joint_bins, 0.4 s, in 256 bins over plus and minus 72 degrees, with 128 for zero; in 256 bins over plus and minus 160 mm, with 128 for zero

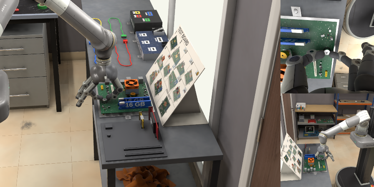R joints -63 55 -59 110 44 63 141, 547 157 33, 0 0 -100, -100 8 0, 12, tips 0 -19 158, 30 110 168, 0 16 160, -30 110 168. Torso joints 736. Camera 272 -1519 1106, 21 83 -52, 97 -23 3

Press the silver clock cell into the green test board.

129 129 129 128 130 127 127 0 128 128 128 128 128 128 128 128 128 128 128 128 128
